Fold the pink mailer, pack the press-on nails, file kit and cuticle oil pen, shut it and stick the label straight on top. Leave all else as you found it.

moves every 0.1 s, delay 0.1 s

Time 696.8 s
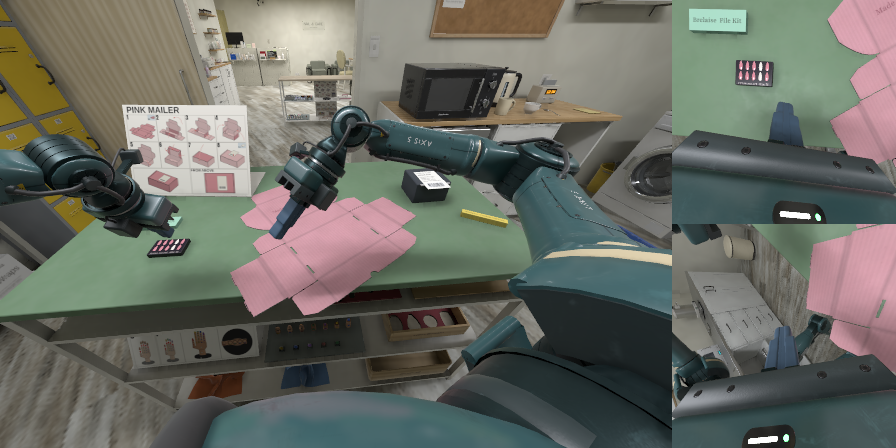C540 R473570325449577462542562567000e574540334 L407579340488590542599515497000e385517248 E471540

R522526522517497477500
R521519524516498479500e485493505
R520514523514499481500
R518509521513500483500
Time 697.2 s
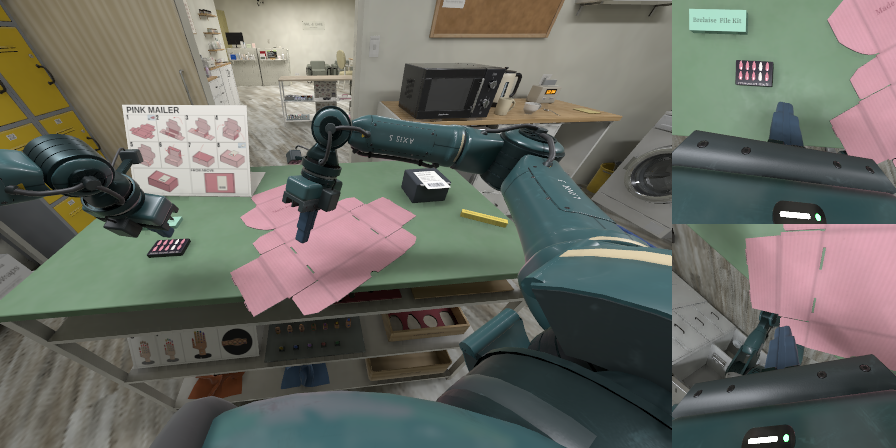C540 R484580336481597484555524580000e568536336 L407579340488590542599515497000e385517248 E471540

R516504519512501486500
R514502517510501488500
R511501514507501490500
R508500510505501493500
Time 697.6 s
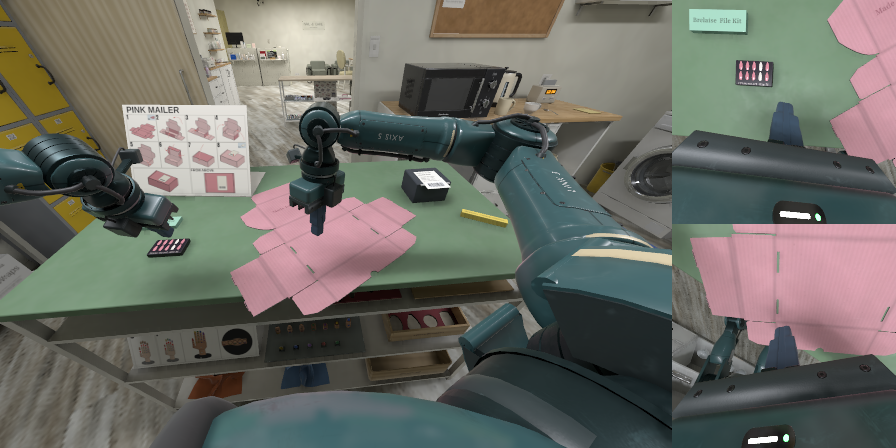C540 R489580343497600497559504581000e565533336 L407579340488590542599515497000e385517248 E471540

R505500506504500496500
hold
hold
R500500500
B500499492
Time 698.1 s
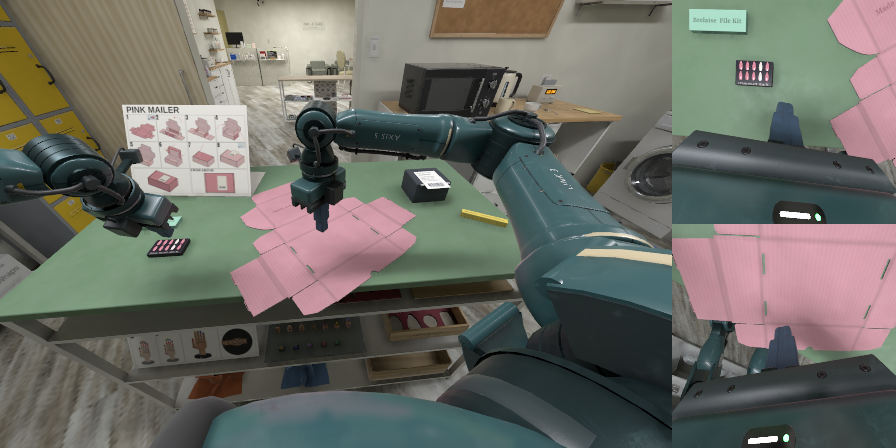C540 R490581344500600500559500581000e564532337 L407579340488590542599515497000e385517248 E471540

B501498478
B503497461
B503496448
L500500501 B503494438
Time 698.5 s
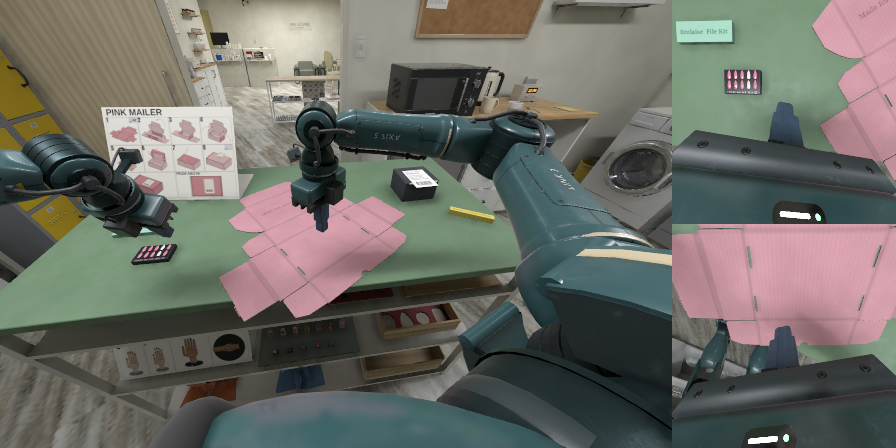C540 R490581344500600500559500581000e565532336 L407579340488590542599515497000e385517248 E471540

B504494433
B504494433
B504495438
B503495447
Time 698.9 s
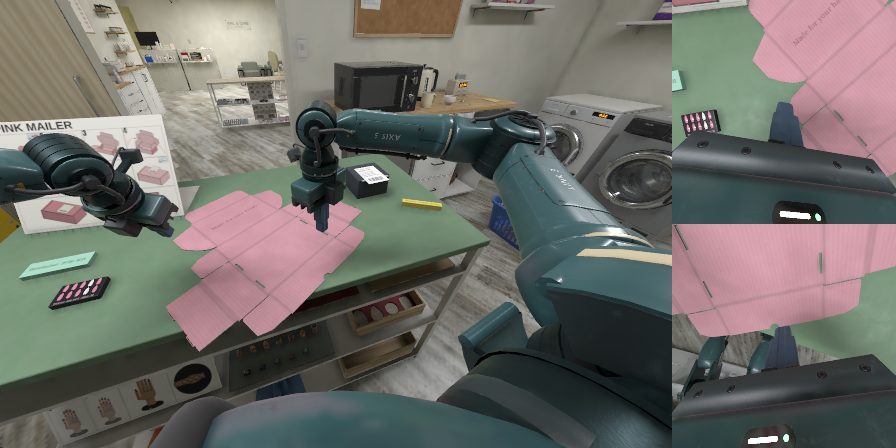C540 R490581344499600500559501581000e565532336 L407579340488590542599515497000e385517248 E471540

B502496460
B501498476
hold
hold
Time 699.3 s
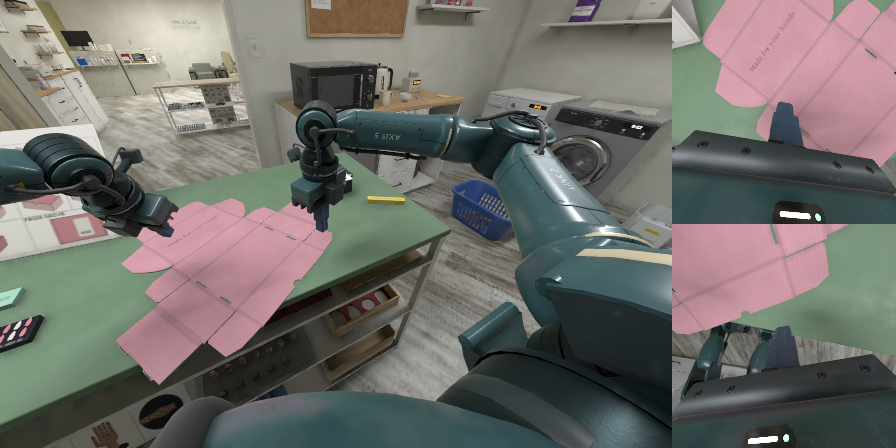C540 R490581344499600500559501581000e564532336 L407579340487590542599515497000e384517248 E471540

hold
hold
hold
hold
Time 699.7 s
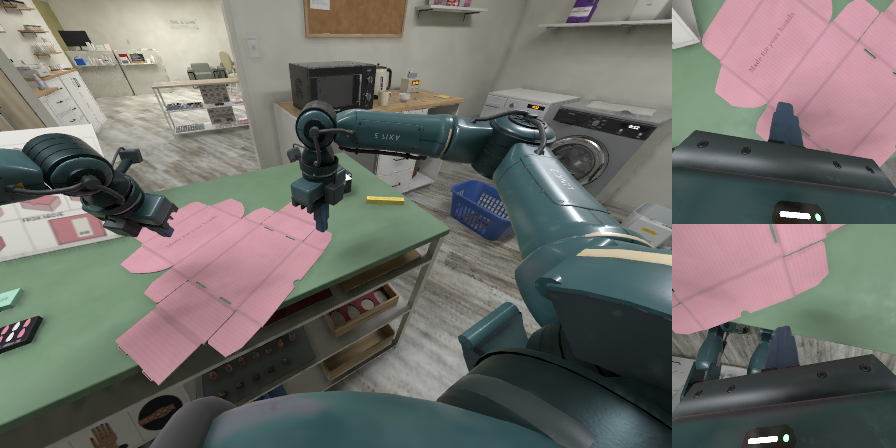C540 R490581344500600500559500581000e565532337 L407579340488590542599515497000e385517248 E471540

hold
E512503
E538509
E568516
E586520
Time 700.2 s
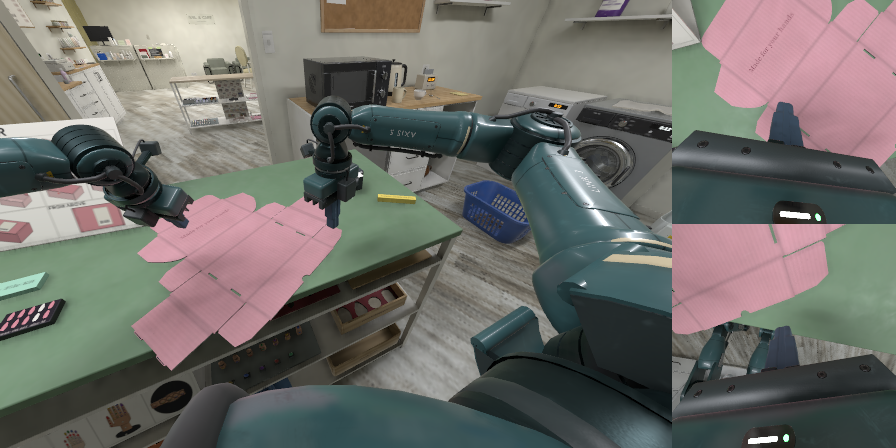C542 R505580345500600500569500573000e578531327 L422578351493590544598515484000e388516263 E479541

E581519
E556513
hold
hold
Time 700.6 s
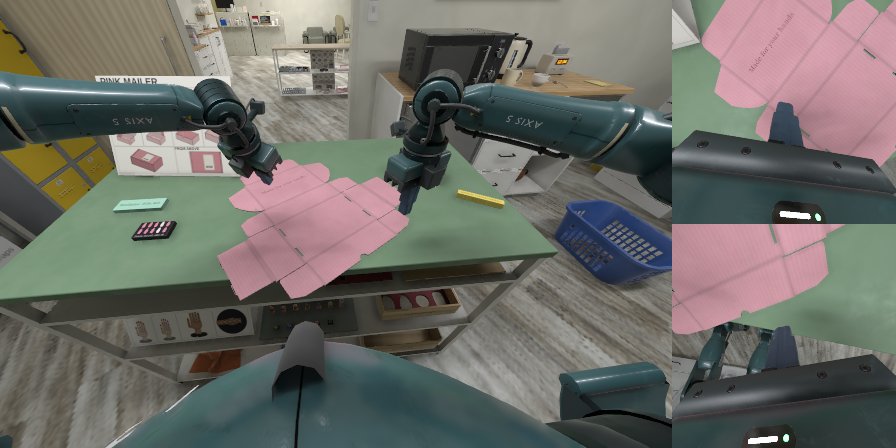C546 R537579339499600500586500551000e602530302 L459577368506590544589515457000e402515293 E495545

hold
hold
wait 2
R501521500 L501521500
R502542500500501500500 L503542501
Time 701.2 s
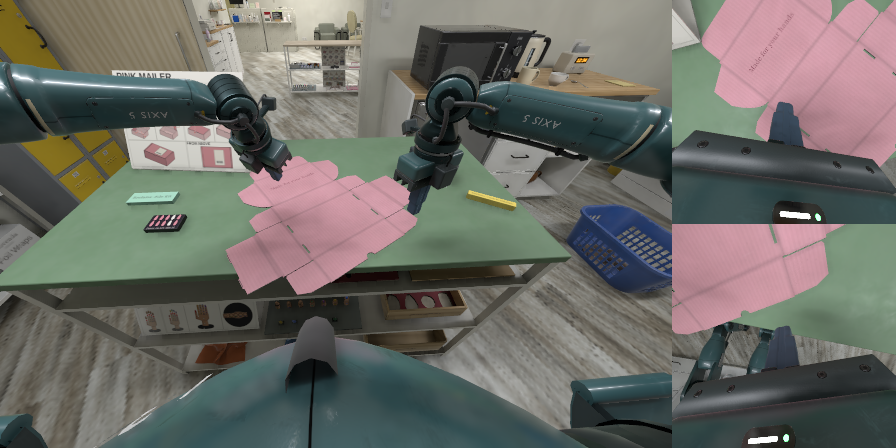C546 R539582339499600500587500549000e603532301 L461580369506590544589515456000e403517296 E496545

R503550500 L504551502
R503545500 L503545501501501499500
R501527499 L502527499
R500508500 L501509499500500500500
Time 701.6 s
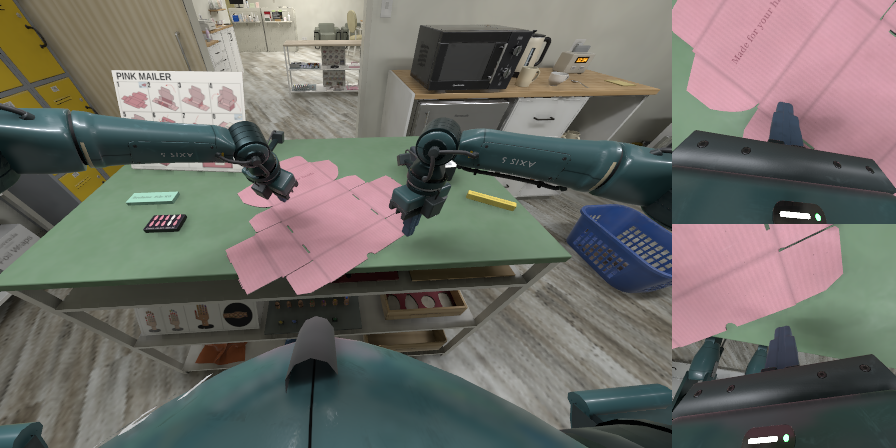C546 R540599338500600499587501549000e604539300 L462598369507590544588515456000e404525298 E496545

L500500500
hold
R500501500500500499500 L500501500
R500508500 L500508500
